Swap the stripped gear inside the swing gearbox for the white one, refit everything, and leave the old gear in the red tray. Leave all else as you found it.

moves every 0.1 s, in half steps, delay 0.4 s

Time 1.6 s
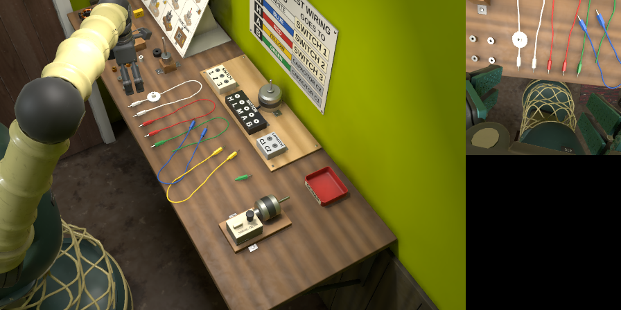C553 R422764520500600501531501405112e416671405

hold
R507500490
R522500473500498500500
R540500451500496500500
R558498433500496500500e529512432
R568498422500496500500e533516420
R570500419500496500500e529516420
R568500418498496499500e523516422
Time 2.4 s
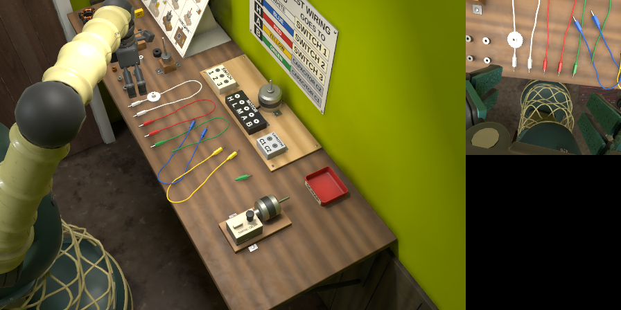C553 R426765514500600501532501405112e418671399

R567502419498496499500e520520425
R570502419498496499500e520522425
R572500419498496499500e519522427
R570500419497496501500e515524429
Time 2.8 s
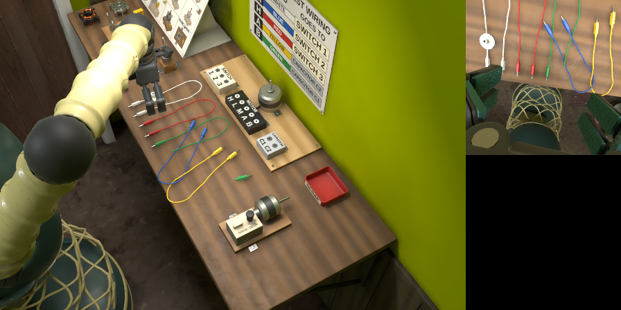C553 R441764496500600501535501406112e425675381

R569502420498496499500e512526430
R569502420498496499500e512528432
R570502419498496499500e509528433
R570504419498496499500e507530436
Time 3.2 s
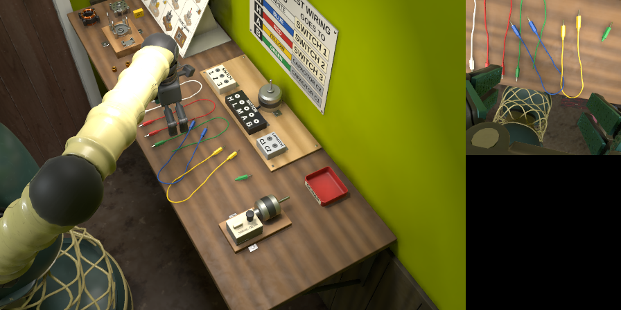C553 R457765478500600501538501408112e429680364

R569504420498496499500e505530440
R569504420498496499500e506530443
R569504420498496499500e505532445
R569506420e505532449
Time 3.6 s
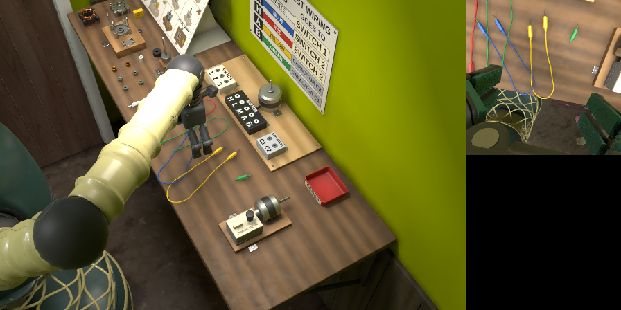C553 R472766460500600501541501409112e432687349

R571510421498496499500e505534453
R571512421e505534453
R568516422498496499500e505534458
R555522434498496499500e505528467
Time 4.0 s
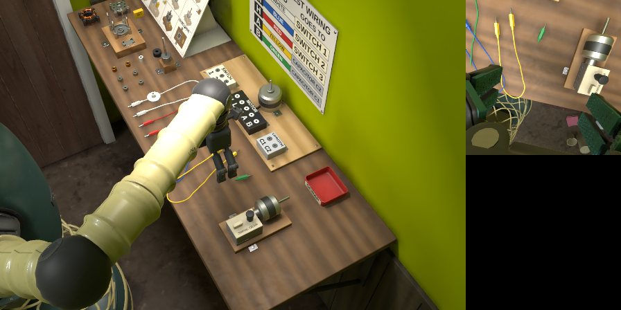C553 R487767442500600501544501410112e433695336

R541528453498496499500e507524477
R523522476
R508510493
R500498500
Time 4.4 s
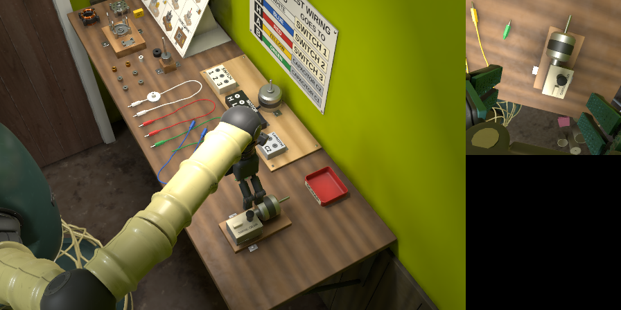C553 R502771425499600501547501412112e434703327

hold
hold
hold
hold
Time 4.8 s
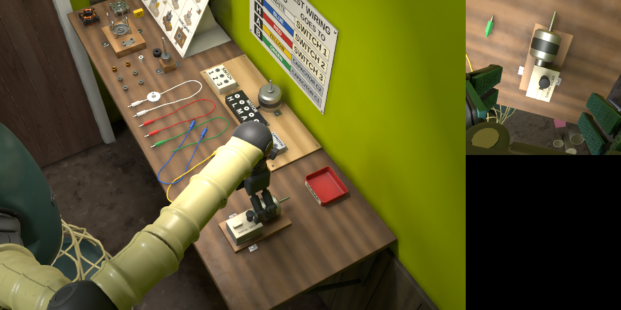C553 R505774422500600500548500412112e435705325

R498498504
hold
hold
R500502500500500500460
R499514497500500500460
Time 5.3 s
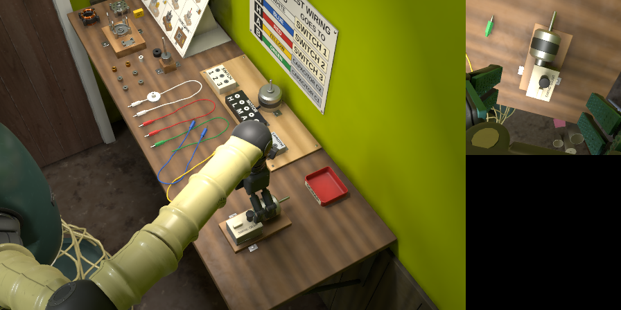C553 R505774422500600500548500412112e435704325

R499530497500500500460
R500542496500500500460
R501548494500500500460e509518491
R500544496e509520491
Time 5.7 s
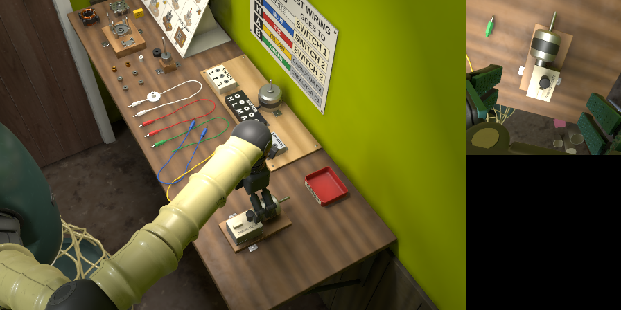C553 R505775422500600500548500412101e435705325

R498536499e507514495
R497526501
R499518502
hold
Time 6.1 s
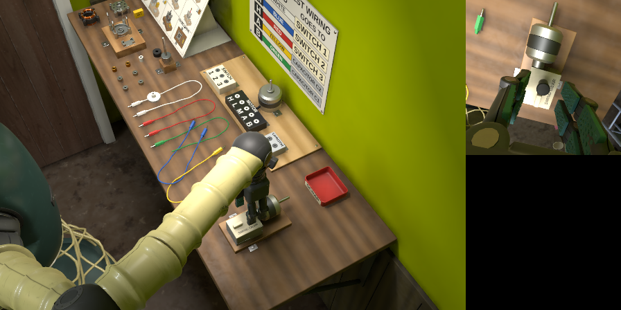C553 R505785421500600500548500412036e437708324

hold
R499498502501500498464
hold
R498500499
